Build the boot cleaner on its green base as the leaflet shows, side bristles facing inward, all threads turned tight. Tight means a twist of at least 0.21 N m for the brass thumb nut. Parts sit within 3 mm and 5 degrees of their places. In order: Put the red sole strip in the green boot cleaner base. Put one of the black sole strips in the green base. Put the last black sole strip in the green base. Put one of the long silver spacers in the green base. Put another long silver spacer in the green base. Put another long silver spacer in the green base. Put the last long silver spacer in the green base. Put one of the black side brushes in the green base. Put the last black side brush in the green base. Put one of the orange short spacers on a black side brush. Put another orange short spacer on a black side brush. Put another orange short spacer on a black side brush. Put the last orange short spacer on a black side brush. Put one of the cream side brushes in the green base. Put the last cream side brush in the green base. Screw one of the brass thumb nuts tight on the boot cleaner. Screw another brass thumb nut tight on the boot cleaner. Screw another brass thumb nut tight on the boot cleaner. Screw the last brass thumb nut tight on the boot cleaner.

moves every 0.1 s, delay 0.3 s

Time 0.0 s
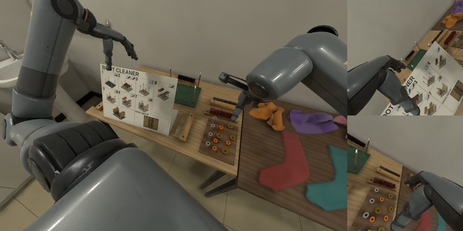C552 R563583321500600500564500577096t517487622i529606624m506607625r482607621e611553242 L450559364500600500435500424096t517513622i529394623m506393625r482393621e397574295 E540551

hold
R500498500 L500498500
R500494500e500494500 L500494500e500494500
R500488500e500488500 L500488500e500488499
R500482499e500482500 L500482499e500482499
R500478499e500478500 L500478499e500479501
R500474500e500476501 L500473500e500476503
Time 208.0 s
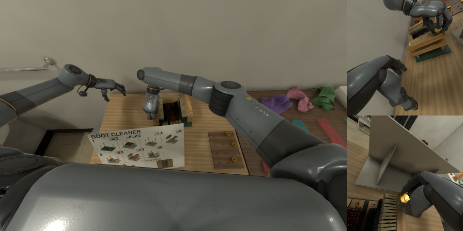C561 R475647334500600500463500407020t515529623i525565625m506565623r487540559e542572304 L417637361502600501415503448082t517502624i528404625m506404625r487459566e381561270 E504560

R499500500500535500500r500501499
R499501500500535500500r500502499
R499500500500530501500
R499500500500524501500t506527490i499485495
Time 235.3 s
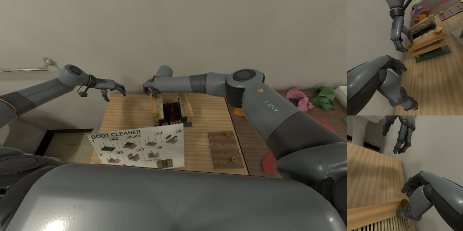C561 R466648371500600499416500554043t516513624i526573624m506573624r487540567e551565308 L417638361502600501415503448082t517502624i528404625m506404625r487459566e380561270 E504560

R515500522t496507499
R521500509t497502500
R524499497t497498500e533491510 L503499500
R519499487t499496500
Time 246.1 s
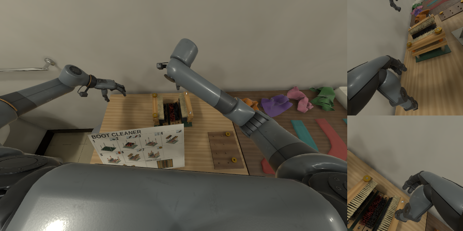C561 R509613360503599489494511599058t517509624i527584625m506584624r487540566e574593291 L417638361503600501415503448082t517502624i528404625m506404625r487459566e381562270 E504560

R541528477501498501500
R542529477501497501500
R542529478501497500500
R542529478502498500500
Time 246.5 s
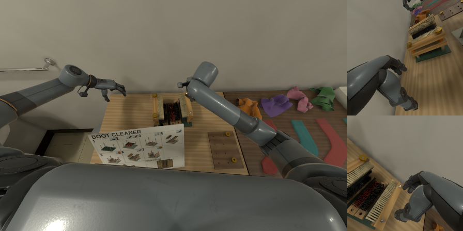C561 R527625351503600492491508599058t517509624i527584625m506585624r487540566e591600275 L417638361503600501415503448082t517502624i528404625m506404625r487459566e381562270 E504560

R542529478502498500500
R542529477501498500500
R542529477501498500500
R542529477501498500500e521482460
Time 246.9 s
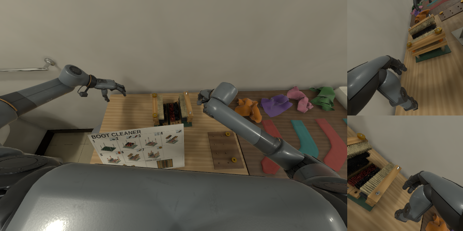C561 R544637341502600495487506599058t517509624i527584625m506585624r487540566e605601256 L417638361503600501415503448082t517502624i528404625m506404625r487459566e381562270 E504560

R542529478501498500500e519479463
R541529478502498500500
R541530478502498501500
R540531478501498501500
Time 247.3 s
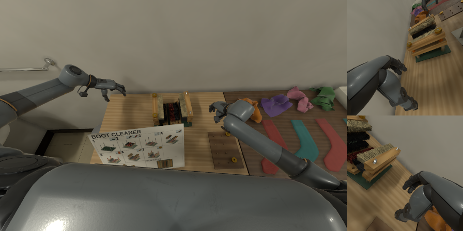C561 R563649331502600496483504599058t517509624i527584625m506585624r487540566e615594237 L417638361503600501415503448082t517502624i528404625m506404625r487459566e381561270 E504560

R538532479501498500500
R533532482501499500500
R526530486501499500500
R515523492
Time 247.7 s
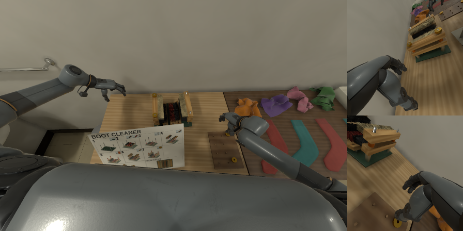C561 R580662322501600498480502598058t517509624i527584625m506585624r487540566e620586223 L417638361503600501415503448082t517502624i528404625m506404625r487459566e381561270 E504560

R506516496
R501508499
hold
hold
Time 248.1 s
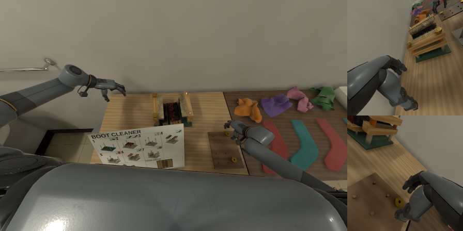C561 R589674317500600500479501598058t517509624i527584625m506585624r487540566e620585218 L417638361502600501415503448082t517502624i528404625m506404625r487459566e381561270 E504560

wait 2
R500505501t500504500i500497500m500497500
R500511501t500506500i499495500m500495500
R500512501501500501500t500506500
R500510500t500505500i500495500m500495500
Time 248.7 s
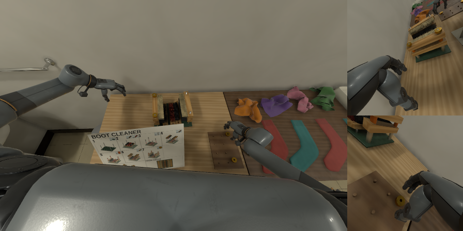C561 R589675317501600500479501598058t517509624i527584625m506585624r487540566e619587218 L417638361502600501415503448082t517502624i528404625m506404625r487459566e381561270 E504560

Rt500504500i500495500m500495500
Rt500503500i500495500m500495500
Rt500504500i500495500m500495500
Rt500504500i500495500m500495500
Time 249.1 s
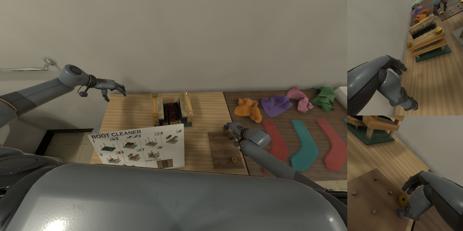C561 R589680317500600500479500598048t517515624i526579625m506580625r487540566e617590219 L417638361502600501415503448082t517502624i528404625m506404625r487459566e381561270 E504560

Rt500504500i500495500m500495500
Rt500504500i500495500m500495500
Rt500504500i500495500m500495500
Rt500505500i500495500m500495500
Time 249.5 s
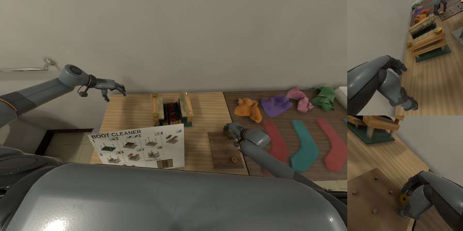C561 R589680317500600500479499598037t517519624i526573625m506573624r487540566e617590219 L417638361502600501415503448082t517502624i528404625m506404625r487459566e381561270 E504560

Rt500505500i500495500m500495500
Rt500505500i500495500m500495500
Rt500501500i500499500m500499500
R500499500500499500500t501515496i500494498m500494497r500500499
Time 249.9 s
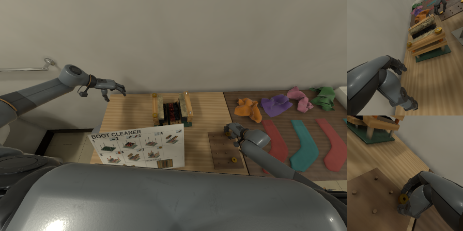C561 R589680317500600500479499598026t517524624i525567625m506567625r487540566e617590219 L417638361502600501415503448082t517502624i528404625m506404625r487459566e381561270 E504560

R500494500500498500500t503529490i499487496m500489495r500500497
R499485501500497500500t505537484i499482493m500483492
R495472505500494500500r500500497
R488463511500490500500t505535485i498481493m500481492r500500497
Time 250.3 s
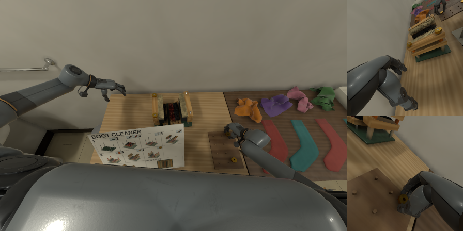C561 R589680317500600500478500598023t517525624i525565625m506565625r487540566e617589219 L417638361502600501415503448082t517502624i528404625m506404625r487459566e381561270 E504560

R479462519499486500500
R472466526499484500500r500500497
R467471531500484500500
R464475532500484500500r500501497
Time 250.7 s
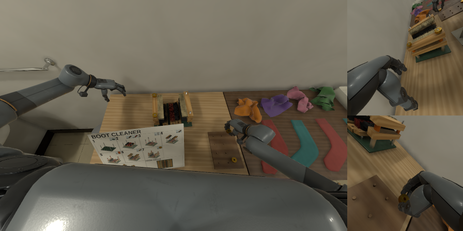C561 R587669320500600501469499595019t517529623i525564624m506565624r487540562e623581223 L417638361502600501415503448082t517502624i528404625m506404625r487459566e381561270 E504560

R462479533500484500500
R462482534500485501500
R462484535500485501500r500501498
R461485535500485500500
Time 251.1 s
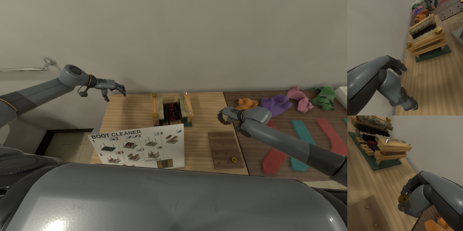C561 R573657331500600500448500585019t517528623i525564624m506564625r487541559e626574239 L417638361502600501415503448082t517502624i528404625m506404625r487459566e381561270 E504560

R461485535500485500500
R461485534500485500500
R461485534500485500500
R461486534500485500500
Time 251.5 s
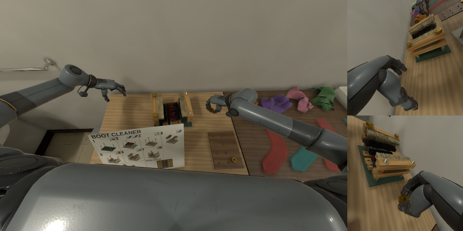C561 R557650346500600500430500572019t517528623i525564624m506564625r487542557e621577258 L417638361502600501415503448082t517502624i528404625m506404625r487459566e381561270 E504560

R462487534501485500500
R462488534501485500500
R466490530500486500500
R471494525500488501500
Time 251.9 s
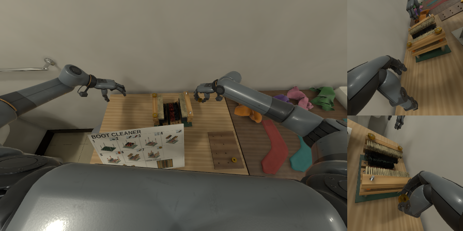C561 R541644361501600499416501554019t517528623i525564624m506564625r486542556e610579278 L417638361502600501415503448082t517502624i528404625m506404625r487459566e381561270 E504560

R481499516501492501500
R490503509501495500500
R497503503
R500501500500499500500
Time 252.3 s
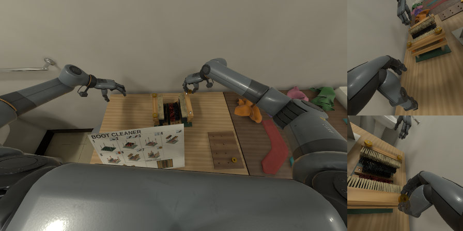C561 R526641374500600499406501535019t517528623i525564624m506564625r486542556e593578293 L417638361502600501415503448082t517502624i528404625m506404625r487459566e381561270 E504560

hold
hold
hold
R500501500502500500500
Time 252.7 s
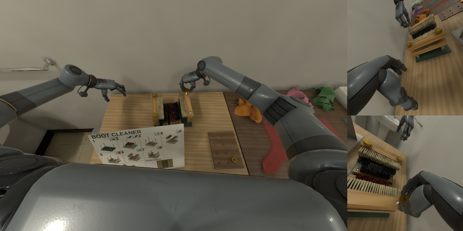C561 R523642377500600500405500531019t517528623i525564624m506564625r486542556e588578296 L417638361502600501415503448082t517502624i528404625m506404625r487459566e381561270 E504560

R500503499503500501500
R501505498
R500505499
R500505500
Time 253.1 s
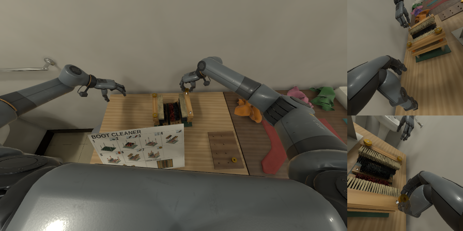C561 R523642377500600502405500530019t517528623i525564624m506564625r486542556e589579295 L417638361503600501415503448082t517502624i528404625m506404625r487459566e381561270 E504560

R500505500
R500506500
R500506499
R500504499
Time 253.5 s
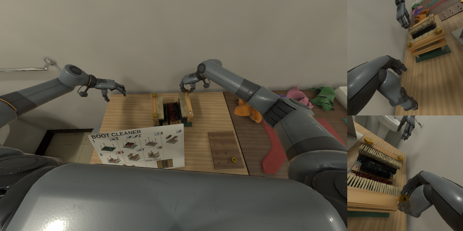C561 R523644376499600502405499530019t517528623i525564624m506564625r486542556e589580294 L417638361502600501415503448082t517502624i528404625m506404625r487459566e381561270 E504560

R500501500
hold
hold
Rt503525491i499487496m500486494
Rt501508498i500496499m500496498
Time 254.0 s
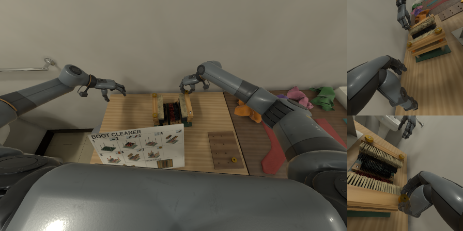C561 R523646376499600502405498530019t517528623i525564624m506564625r486542556e588581294 L417638361502600501415503448082t517502624i528404625m506404625r487459566e381561270 E504560

R501500500t500499500i500501500m500501500
R500500500t500499500i500501500m500501500
R497502502499500499500t500499500i500502500m500502500
R492503503498500499500t500498500i500502500m500502500
R487502497499499499500t500495500i501506500m500506500r500499502
R483501491500498500500t500496499m500506500r500499505
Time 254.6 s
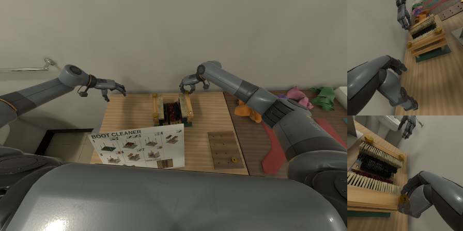C561 R523646376499600502405499531024t517525624i525566625m506566625r486542556e588581294 L417638361503600501415503448082t517502624i528404625m506404625r487459566e381561270 E504560

R479501492500498500500i500505500r500499505
R477500499500497500500t501504499r500499506
R479499511500497500500t501508500r500499505
R485499521500497500500t499511500r500499504
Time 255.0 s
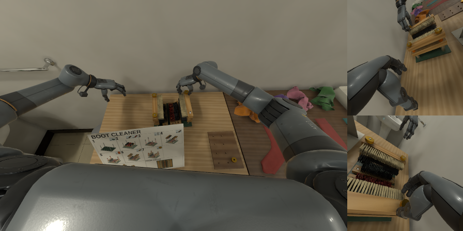C561 R518647375501600501404500529040t516515624i526571625m506572625r487541560e586581295 L417638361502600501415503448082t517502624i528404625m506404625r487459566e381561270 E504560

R498499525501497500500t495511499r500500503
R514500523501497500500t494507499
R524502510500497500500t495502500
R524500497500497501500t497498500e514497498
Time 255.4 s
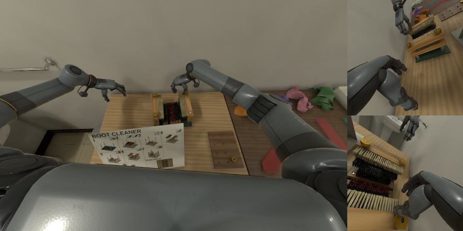C561 R511647380501600501403501526036t522520624i526573625m506573625r487540565e577581300 L417637362502600501415503448082t517502624i528404625m506404625r487459566e381562271 E504560

R520499485500497501500 L503498498
R512499480500497500500t499495501
R499500479500497500500t502495501
R488500481500497500500t504497501 L498500500
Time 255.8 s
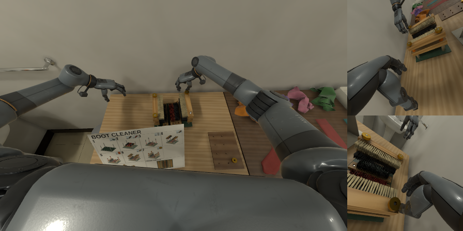C561 R520647382501600501402500522030t514526623i526573625m506573625r487540567e575578300 L417638361503600501415503448082t517502624i528404625m506404625r487459566e381561270 E504560

R480500487499497500500t505499501
R476501494499497500500t505503500
R475500506500497500500t504506500 L499500499
R479500517500497501500t501509499
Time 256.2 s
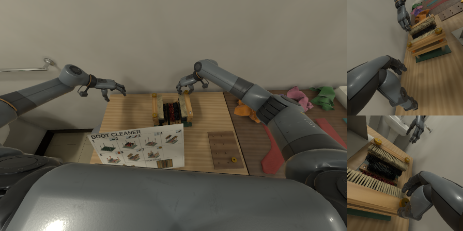C561 R519647374501600501401501517040t514516624i526573625m506573625r487540567e583580297 L417638362502600501415502448082t517502624i528404625m506404625r487459566e381561270 E504560

R492499524501497501500t497510499 L498501501
R507500523501497500500t495506499
R520500513t495502499 L501501502
R525500502500498500500t496498500
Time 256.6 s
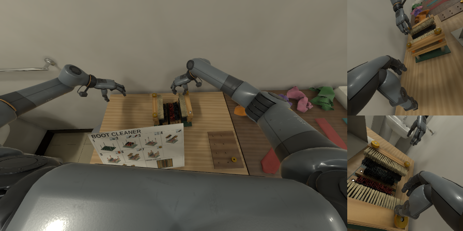C561 R511647378500600500401500513036t522520624i526573625m506573625r487540567e575579301 L417637362502600501415503448082t517502624i528404625m506404625r487459566e381561271 E504560

R523500490500497500500t497496500 L504498499
R516500483500497500500t499493501
R505500479500497500500t502493501
R493500478t504496501e519503493
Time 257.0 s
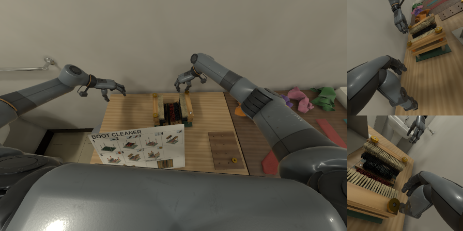C561 R518647382501600501400501510029t515528622i526573625m506573625r487540567e571577302 L417638361503600501415503448082t517502624i528404625m506404625r487459566e381561270 E504560

R483500483499497500500t504499501 L498500499
R478500492499497501500t504501501
R476500503500497501500t502504500
R476500512500497500500t503510499 L499501500
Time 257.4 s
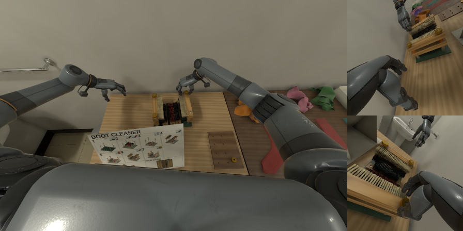C561 R520648374501600501400501506040t515517624i526573625m506573625r487540567e581579299 L417638362502600501415503448082t517502624i528404625m506404625r487459566e381561270 E504560

R485500520500497500500t500518499 L498501500
R494499524501496501500t498525499
R505499521501496501500t492528498 L496502502
R512500513501496501500t489527497
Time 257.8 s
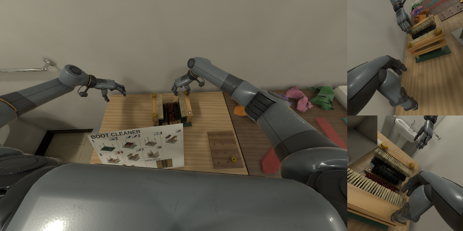C561 R512648376502600500400502502055t525501624i526573625m506573625r487540567e574579302 L417637362502600501415502448082t517502624i528404625m506404625r487459566e380562271 E504560

R516500502501496501500t488525496
R515499494501496501500t486521496 L501501502
R508499488501496501500t487516497 L502501502
R499499484501496501500t487510497 L501501502
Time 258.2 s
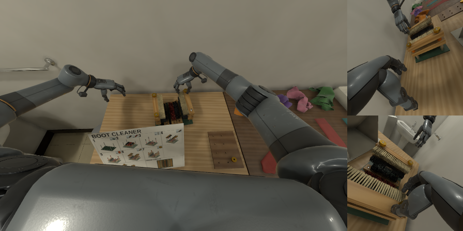C561 R518648380501600500400501499038t530518623i526573625m506573625r487540567e567576304 L417638361502600501415503448082t517502624i528404625m506404625r487459566e381561271 E504560

R489499484500497500500t490505498
R482499488500497500500t494501500 L500500500
R479499497500497500500t499494502
R480500507500497500500t505488503
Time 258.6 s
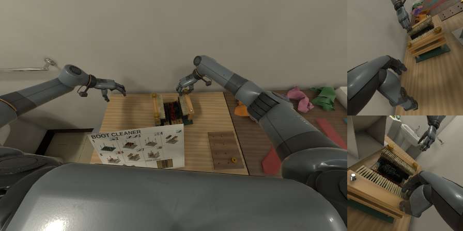C561 R520648374500600501400500494023t514534621i526573625m506573625r487540567e576579300 L417638361502600501415503448082t517502624i528404625m506404625r487459566e381561270 E504560

R488500518500497500500t506488503
R499500523500497500500t505491502
R510500517500497500500
R522501510t498492501
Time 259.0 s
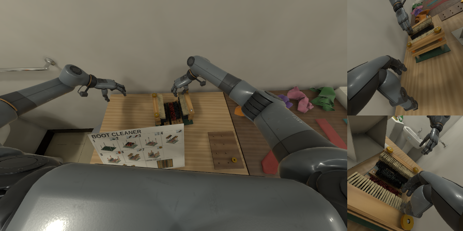C561 R512648374500600501401500490029t513527623i526573625m506573625r487540567e572579301 L417638362502600501415503448082t517502624i528404625m506404625r487459566e381561271 E504560

R528502503500498500500t496487501
R531502496500497499500t495480502
R527503488500498499500t495473503e541508492 L505499502
R523505484500498499500t495467504
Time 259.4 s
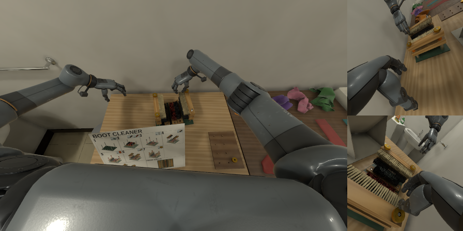C561 R515647380500600501401500486020t520537621i526573625m506573625r487540567e561574306 L418638362503600501415503448082t517502624i528404625m506404625r487459566e383561271 E504560

R522505495500498500500t493463504
R514502507499497501500t496483501
R503500507t501504500 L496501500
R496499503500499499500t502513500 L493501498
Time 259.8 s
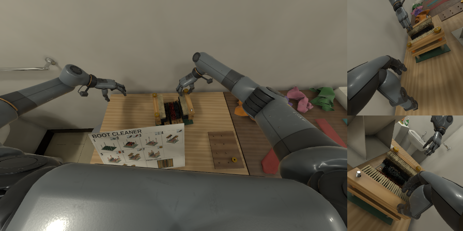C561 R522647375501600501402501482039t517517623i526573625m506573625r487540567e572576303 L417637362503600501415503448082t517502624i528404625m506404625r487459566e381562271 E504560

R497499500t502512500 L496500497
hold
hold
L502500501
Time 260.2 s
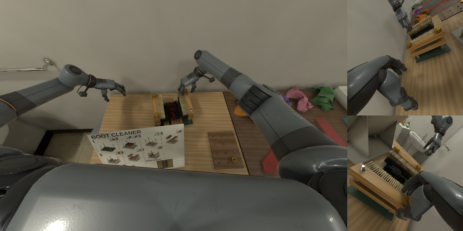C561 R524648377500600500402501480041t516516624i526573625m506573625r487540567e569575304 L417638361503600501415503448082t517502624i528404625m506404625r487459566e382561270 E504560

R501500500
R496499501 L500500501
R489498503
R486497499
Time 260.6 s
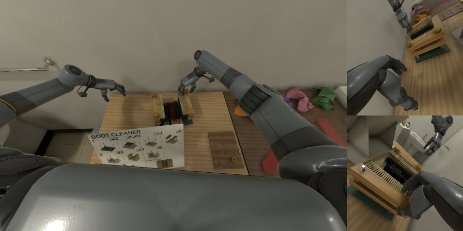C561 R523648377500600501402500480037t517520624i526573625m506573625r487540567e568575304 L417638361502600501415503448082t517502624i528404625m506404625r487459566e380561270 E504560

R488498490500501500500
R488499484t500503500
R482500485500501501500t501505500
R479500496 L500500499
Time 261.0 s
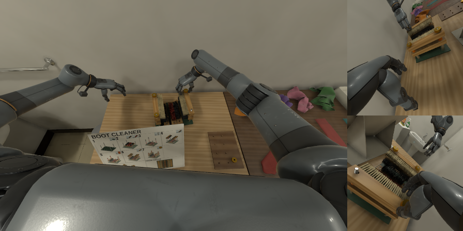C561 R520647377501600501402501480040t516517624i526573625m506573625r487540567e566574304 L417638361502600501415503448082t517502624i528404625m506404625r487459566e381561270 E504560

R478500509500502500500t500501500
R485500518
R497499522501501500500
R505499517501501500500
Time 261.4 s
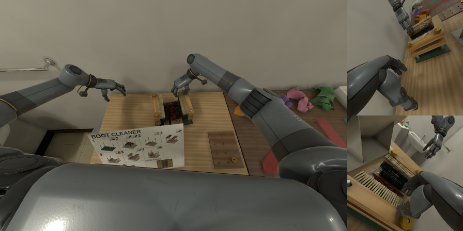C561 R512647373500600501402500482036t517521624i526573625m506573625r487540567e570578303 L417637362502600501415503448082t517502624i528404625m506404625r487459566e381561271 E504560

R506501506500501500500e465488504
Rt500497500
Rt500495500
hold
